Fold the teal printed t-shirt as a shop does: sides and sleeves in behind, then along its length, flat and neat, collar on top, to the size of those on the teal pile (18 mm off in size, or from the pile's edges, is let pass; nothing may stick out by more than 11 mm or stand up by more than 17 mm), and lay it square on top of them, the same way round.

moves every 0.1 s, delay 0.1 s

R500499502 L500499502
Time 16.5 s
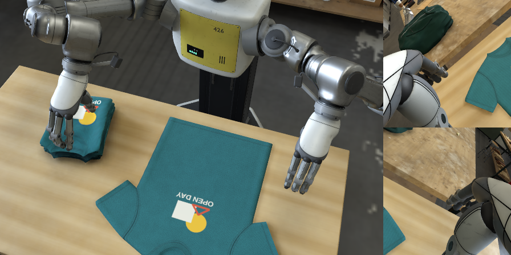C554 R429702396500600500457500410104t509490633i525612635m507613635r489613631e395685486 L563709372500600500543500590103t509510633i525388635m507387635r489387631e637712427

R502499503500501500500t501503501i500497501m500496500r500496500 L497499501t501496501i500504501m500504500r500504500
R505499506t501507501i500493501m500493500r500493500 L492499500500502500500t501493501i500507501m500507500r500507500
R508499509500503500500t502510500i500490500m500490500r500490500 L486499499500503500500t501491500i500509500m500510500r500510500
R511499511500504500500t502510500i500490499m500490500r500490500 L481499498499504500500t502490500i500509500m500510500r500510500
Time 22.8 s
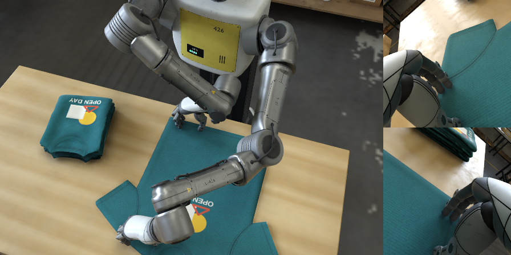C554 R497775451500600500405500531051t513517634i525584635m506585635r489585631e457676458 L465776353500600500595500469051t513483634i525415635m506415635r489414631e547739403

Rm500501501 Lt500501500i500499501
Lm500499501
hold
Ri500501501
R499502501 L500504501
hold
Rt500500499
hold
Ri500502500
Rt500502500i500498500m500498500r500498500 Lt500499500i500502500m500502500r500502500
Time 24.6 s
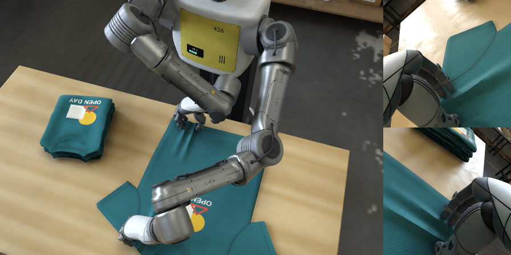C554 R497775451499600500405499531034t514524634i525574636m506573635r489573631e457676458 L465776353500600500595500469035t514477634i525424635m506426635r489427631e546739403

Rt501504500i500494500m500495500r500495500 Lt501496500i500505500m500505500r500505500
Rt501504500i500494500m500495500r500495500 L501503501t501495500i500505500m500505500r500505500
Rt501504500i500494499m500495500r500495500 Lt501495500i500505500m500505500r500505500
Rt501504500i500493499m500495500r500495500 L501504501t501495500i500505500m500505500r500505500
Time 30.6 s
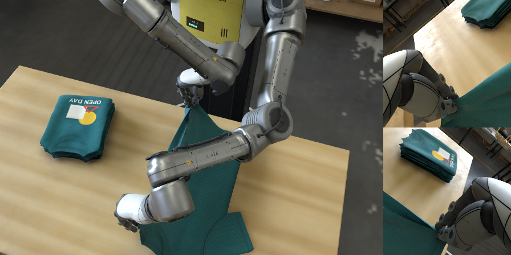C554 R497742451500600500405500531000t517542634i526553635m507553636r489551631e457643459 L465742352500600500595500469000t517458635i525445636m508446636r489449631e547706403

R499487501t505540479e500487497 L500487502t506458477e495483502
R499494501t505540479 L500494502t506458477
Rt505540479 Lt506458477
Rt505540479 Lt506458477
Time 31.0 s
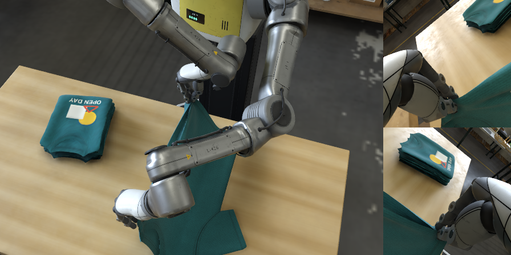C554 R497739451500600500405500531000t517542634i526553635m507553636r489551631e457639458 L465739352500600500595500469000t517458635i525445636m508446636r489449631e547702404

Rt505540478 Lt506458477
Rt505540478 L500497502t506458477
Rt505540478 Lt506458477
Rt505540478 Lt506458477
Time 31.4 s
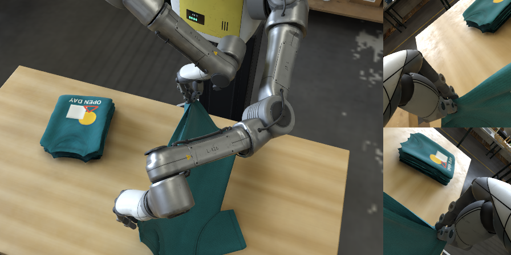C554 R497738451500600500405500531000t517542634i526553635m507553636r489551631e457639458 L465739352500600500595500469000t517458635i525445636m508446636r489449631e547702404

Rt505540478 Lt506458477
Rt505540478 Lt506458477
Rt505540478 Lt506458477
R500499502t505540478 Lt506458477
Rt505540478 Lt506458477
Rt505540478 Lt506458477
Rt505540478 Lt506458477
Rt505540478 Lt506458477
Rt505540478 Lt506458477
Rt505540478 Lt506458477
Rt505540478 Lt506458477
Rt505540478 Lt506458477
Rt505540478 Lt506458477
Rt505540478 Lt506458477
Rt505540478 Lt506458477
Rt505540478 Lt506458477
Rt505540478 Lt506458477
Rt505540478 Lt506458477
Rt505540478 Lt506458477
Rt505540478 Lt506458477
Rt505540478 Lt506458477
Rt505540478 Lt506458477
Rt505540478 Lt506458477
Rt505540478 Lt506458477
Rt505540478 Lt506458477
Rt505540478 Lt506458477
R500498501t505540478 L500498502t506458477
R500496501t505540478 L501495501t506458477
R500493501t505540478 L502491501500499501500t506458477
R500490501t505540478 L503487501t506458477
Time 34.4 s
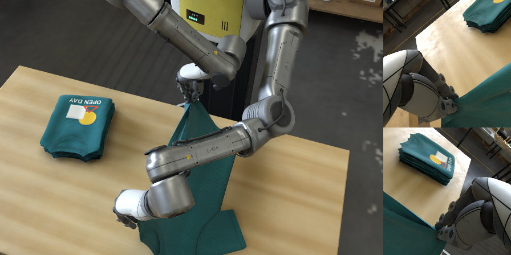C554 R497738451500600500405500531000t517542634i526553635m507553636r489551631e457638458 L465738352500600500595500469000t517458635i525445636m508446636r489449631e547701403

R500487501500499500500t505540478 L504484500500499502500t506458477
R500483500500498501500t505540478 L504481499500499502500t506458477
R500479499500498501500t505540478 L505479498501498502500t506458477
R499476499500498501500t505540478 L507475497501497502500t506458477
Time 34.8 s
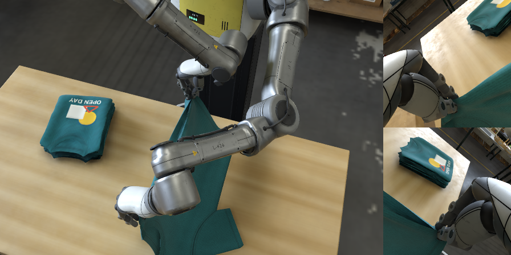C554 R497731450499600500404499529000t517542634i526553635m507553636r489551631e456634460 L467731351498600500596502471000t517458635i525445636m508446636r489449631e550699402

R498473499500497502500t505540478 L510472496501497502500t506458477
R498469498500496502500t505540478 L512469495501497503500t506458477
R497468498501496502500t505540478 L513468494501496504500t506458477
R496468497501495502500t505540478e499483511 L514468493501495504500t506458477
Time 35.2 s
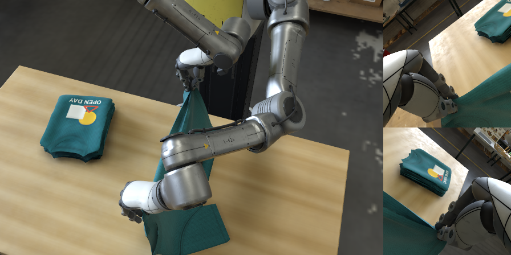C554 R496719449497600500403497525000t517542634i526553635m507553636r489551631e455627465 L471719348493600502597507476000t517458635i525445636m508446636r489449631e554694401

R495469496500494503500t505540478e500482512 L515468492501494503500t506458477
R495470496500494504500t505540478e505478515 L516469492501494503500t506458477
R494471495501494504500t505540478e508476518 L517470492500494504500t506458477
R494471495501493504500t505540478e506478517 L519470491500493505500t506458477
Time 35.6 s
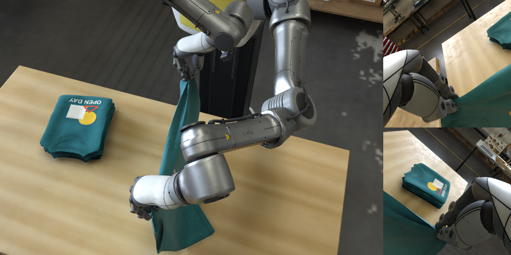C554 R494706446492600501402492516000t517542634i526553635m507553636r489551631e457616472 L478706344488599502598513484000t517458635i525445636m508446636r489449631e560689400

R493472494500493504500t505540478e507478519 L520472491501492505500t506458477
R491473493500492504500t505540478e508478520 L521473491501492504500t506458477
R490474493500491505500t505540478e511478521 L522474491500491504500t506458477
R489475492499491505500t505540478e509481519 L523474491500490505500t506458477
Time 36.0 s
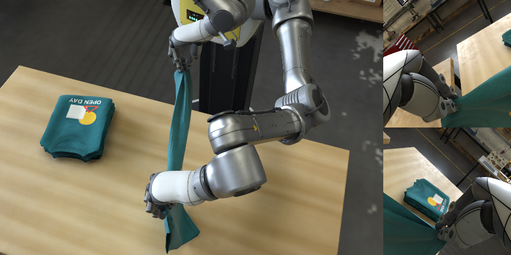C554 R491695443487599501401487505000t517542634i526553635m507553636r489551631e460606481 L486694340481598501598519496000t517458635i525445636m508446636r489449631e568686399

R489475491499490506500t505540478 L524476492500490505500t506458477
R487477489499489506500t505540478 L524477491499490505500t506458477
R485479488499489506500t505540478 L524479491499490505500t506458477e521497501
R484481487499489506500t505539478 L524481492500489505500t506458477e522498502
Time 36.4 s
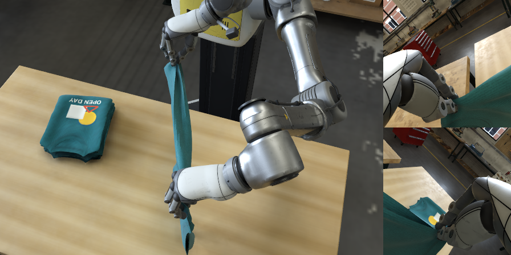C554 R485684438478598498403478490000t517542634i526553635m507553636r489551631e459601487 L497684335473596497596527510000t517458635i525445636m508446636r489449631e578685399

R484483486499489506500t505539478 L523483493499489505500t506458477e521500502
R483486484498489506500t505539478 L522486493499489505500t506458477
R481490483498488505500t505539478 L520489493499488504500t506458477
R479492481498488505500t505539478 L519491493499488504500t506458477
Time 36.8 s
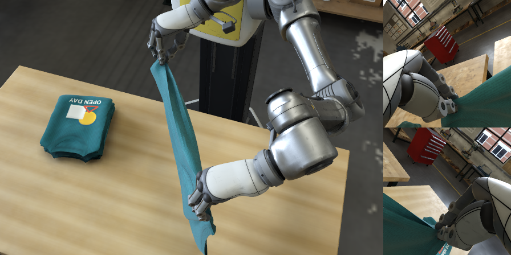C554 R478678430471595492408470474000t517543634i526552635m507553636r489551631e455599490 L507678331467594491590534526000t517458635i525445636m508446636r489449631e587686401

R478494479497488505500t505539478 L517493493498489504500t506458477
R478495477497489505500t505539478 L516494492498489504500t506458477
R478495475497489504500t505539478e487503501 L515494492498489503500t506458477
R478496474497489504500t505539479e487503500 L514495493498489503500t506458477
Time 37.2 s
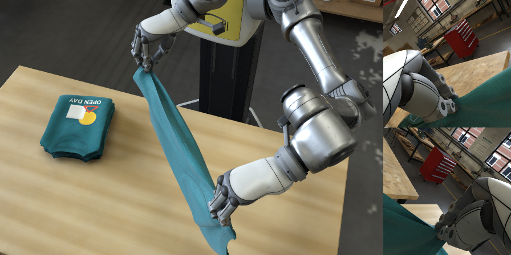C554 R469675420467593485416463460000t517543634i526552635m507553636r489551631e449600491 L514675326464592483583540540000t517458635i525445636m508446637r489449631e594689403

R479496475497489503500t505539479e482507496 L512495493498489503500t506458477
R479497474497489503500t505539479e479510494 L510496493498490503500t506458477
R479497473497489503500t505539478 L509497493498490502500t506458477
R480498473497490503500t505539478 L509497494498490502500t506458477m497515492
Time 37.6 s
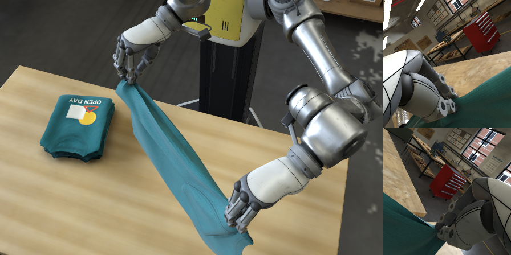C554 R460673407465591476425458448000t517543634i526552635m507553636r489551631e442602490 L519674322464590475574544551000t517458635i525445636m508445637r489449631e598691404

R481498473497490503500t505539479 L509496494498490502500t506458477
R482498472497490502500t505539479 L508496494498491502500t506457477
R482498472497490502500t505539479 L506498494498491502500t506457477
R482499472497491502500t505539478 L505498495498491502500t506457477
